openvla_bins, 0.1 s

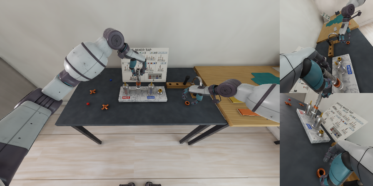R 375 50 710, -2 62 78, -63 -61 47, 46, tips 21 25 153, 34 91 155, 9 91 154. L -10 -137 631, 0 65 76, -91 31 -26, 20, tips 21 -36 153, 34 -77 154, 8 -76 154. Base. Head 0 50. Camera 1411, 0 -64 -77

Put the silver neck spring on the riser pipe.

128 128 128 128 128 128 98 128 128 128 128 128 128 128 128 128 128 131 131 128 128 128 12 128 128 128 128 128 128 128 128 128 128 128 128 128 128
